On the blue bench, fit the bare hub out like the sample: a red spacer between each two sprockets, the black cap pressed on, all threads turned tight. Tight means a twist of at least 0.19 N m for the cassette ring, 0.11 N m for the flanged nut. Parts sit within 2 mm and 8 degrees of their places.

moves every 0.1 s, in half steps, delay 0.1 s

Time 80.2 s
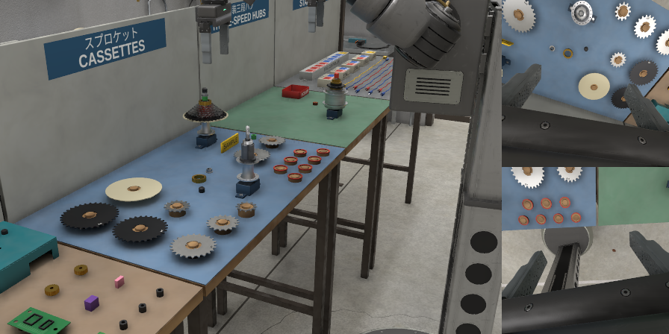C523 R549570680500600500530500596110e593499723 L479574595500600500470500405110e507498539

hold
B500500503
B500500510
B500500521
L499500496 B500500532
R497498495 B500500541
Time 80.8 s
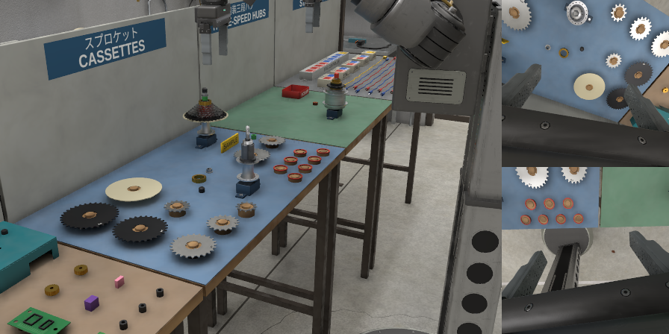C523 R545570677500600500526500597110e589499722 L479574589500600500474500403110e508498536

B500500550
L499500496 B500500557
R500500498 B500500564
L502500498 B500500570
B500500575
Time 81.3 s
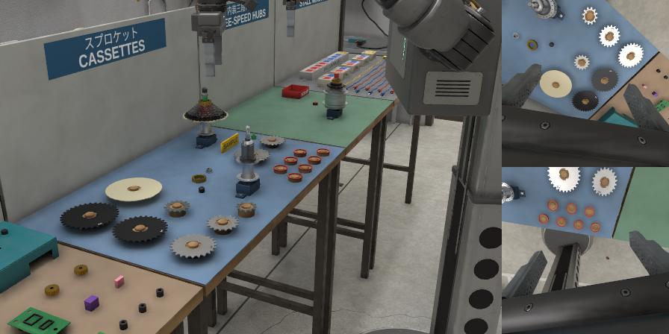C523 R527570659500600500505500600110e562499713 L480574559500600500495500400110e519498515

B500500578
B500500580
B500500581
B500500580
B500500576
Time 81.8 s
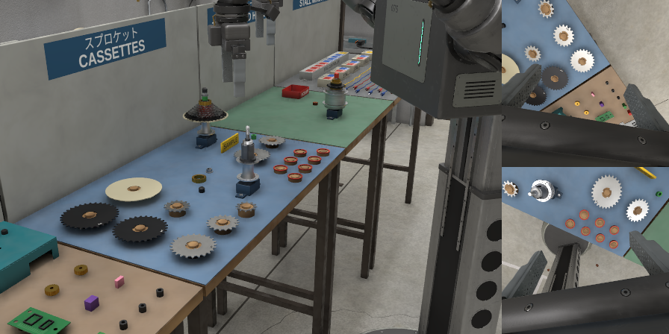C523 R510570631500600500478500598110e526499690 L491575522500600500522500402110e543498488

B500500574
B500500570
B500500564
B500500556
B500500547
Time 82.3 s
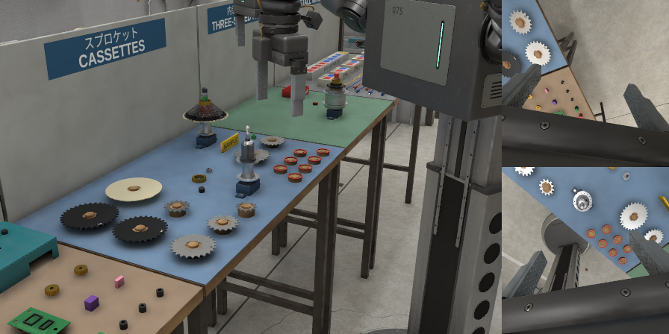C523 R500570596500600500451500587110e501499661 L514575487500600500549500413110e571498470

R501500504 L499498504 B500500538
B500500529
B500500519
B500500509
R499500504 L498500502 B506500500
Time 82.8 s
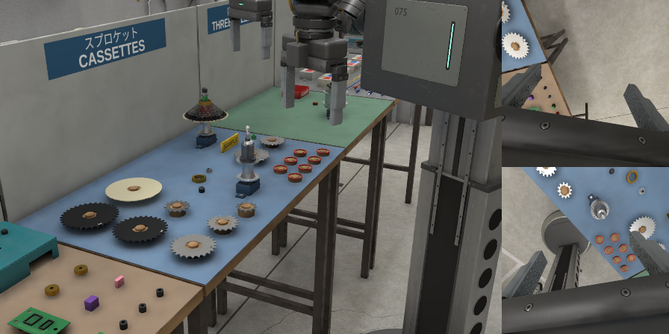C523 R500570583500600500441500581110e491499644 L526574475500600500559500419110e586498465

B517500494
B531500489
B543499486
B553499483
B558499483
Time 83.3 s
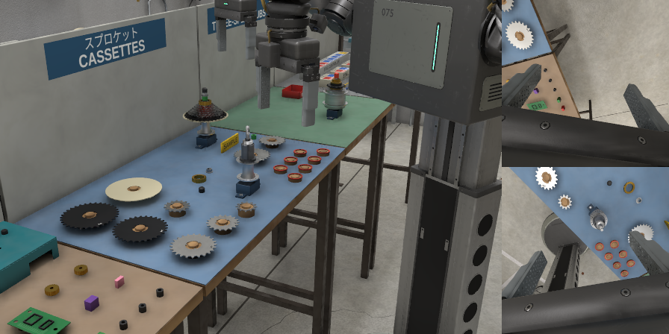C523 R488570579500600500444500583110e483499641 L510574471499600500556500417110e574498459

B560499482
B557499482
B551499484
R505498503 B542499487
B529500491
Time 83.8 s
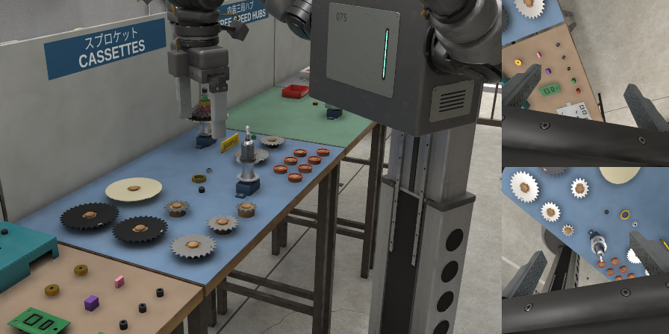C523 R462570570500600500450500586110e462499632 L477575461500600500550500414110e540498445

B516500497
B504500496
B499500489
B499500479
L499498504 B500500468
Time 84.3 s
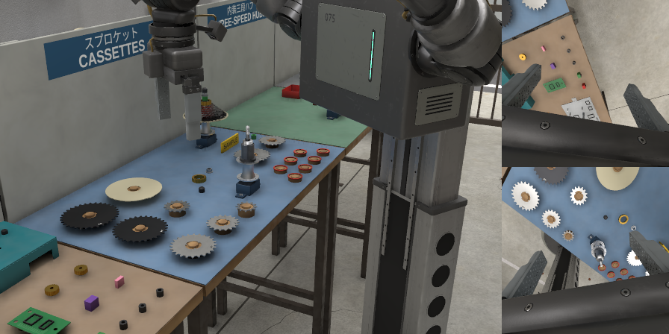C523 R459570571500600500452500588110e457499632 L471574461500600500548500412110e530498442

B500500458
R492504502 L490504502 B500500450
R501500504 L499500504 B500500443
B500500436
B500500430
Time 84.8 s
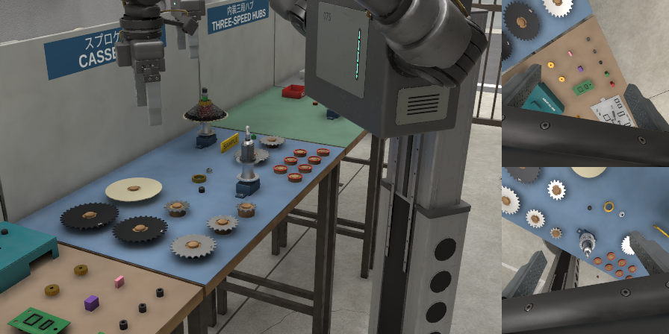C523 R463570593500600500469500595110e471499651 L454575483500600500531500405110e512498452

B500500425
R498500500 B500500421
B500500421
R500500502 L500500502 B500500420
B500500419
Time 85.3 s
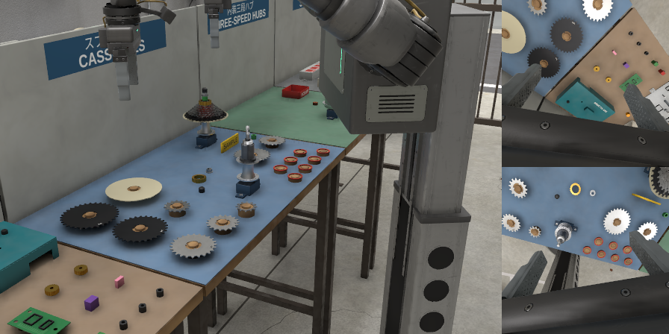C523 R479570624500600500497500600110e502499677 L439575521500600500503500400110e487498475

B500500422
L502498500 B500500427
B500500432
B500500438
B500500445
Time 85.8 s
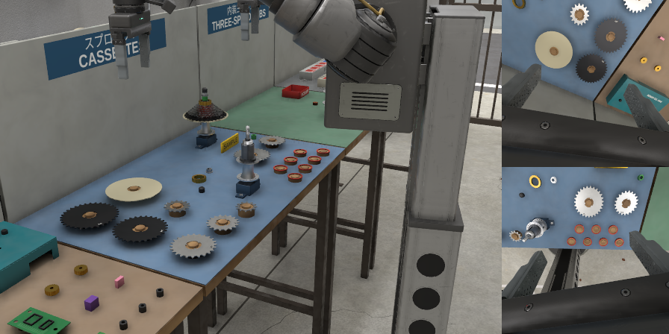C523 R502570649500600500525500597110e540499694 L436574561500600500475500403110e468498504

B500500454
L499500496 B500500463
R499500496 L499500496 B500500473
B500500483
R495498495 L499500494
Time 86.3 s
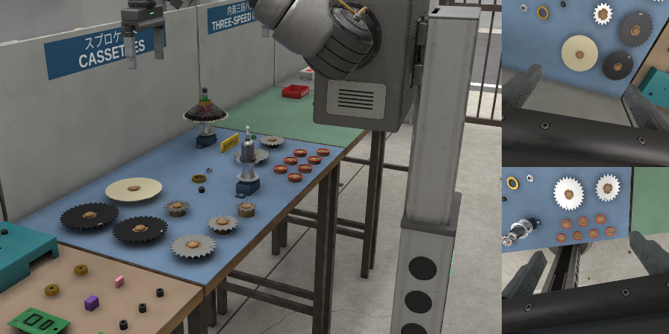C523 R516570659500600500538500593110e563499698 L438574580500600500462500407110e461498523

hold
hold
hold
hold
hold
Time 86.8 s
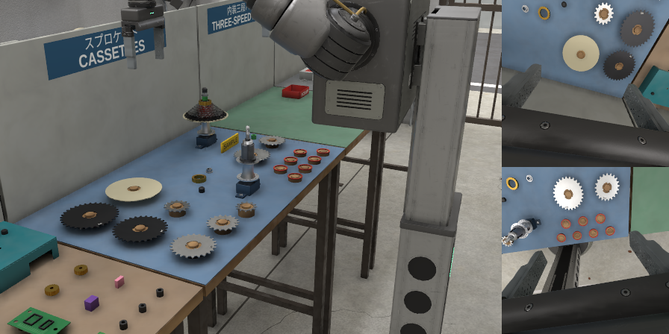C523 R517570659500600500539500592110e564499698 L438574581500600500461500408110e461498523

R483518489500486502500e485490489 L491526496500510502500e497502497
R462536476501474504500e468482476 L477556491500524502500e490512492
R440556462501466504500e445478463 L464586483503548503500e474536485
R427566455501464504500e422494462 L453604482505570505500e463554480
R419574450501462504500e406516465 L451614480507582505500
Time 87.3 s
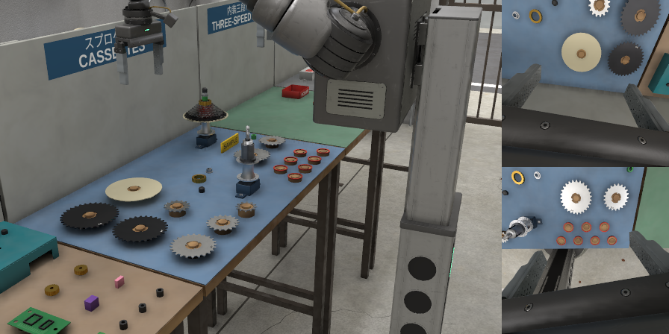C523 R509578654498600500522500598110e558496694 L434586580498600501441500419110e458501522

R419574450499462506500e403534468 L453612484507582505460
R422576452499462506500e405542468 L458612485507584505460
R424574453499464506460e410544464 L460610484507584505460e465578479
R426574451499464506460e416548461 L459610482509582504460e464594477
R421574450499462506460e420552460 L457612483511582502460e467602481
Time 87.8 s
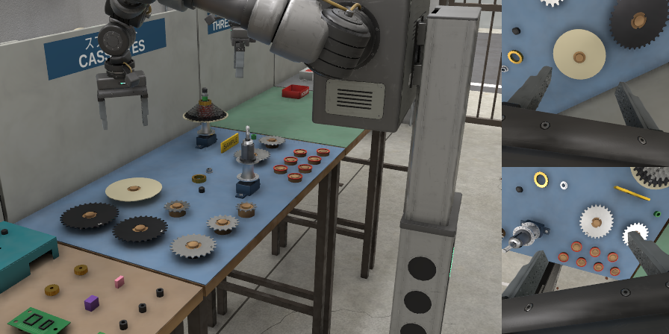C523 R489596642495600500490500600099e535503685 L423615575499600509402500478077e450517518

R419576448499462506460e423554458 L457612481510582500460e476598493
R421576450497462507460e429556454 L459610482508582500466e485598505
R424576451497462507460 L464600485506576501500e491594516
R424574453497462505473 L471584488506564499500e500582527
R424574451497464505500 L477562491504542499500e502560526
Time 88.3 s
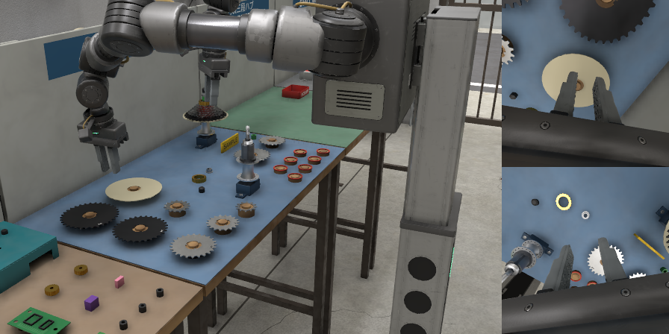C523 R472613631491600496462500592034e516516673 L413640571507599514408501539022e444542517

R423576449497464505500 L484544491502522500500e504546518
R423574447497462507500 L491522496
R423574449497462507500 L500506498
R423572449497464505500 L502496502500500502500
R426572453497464505500 L502498500
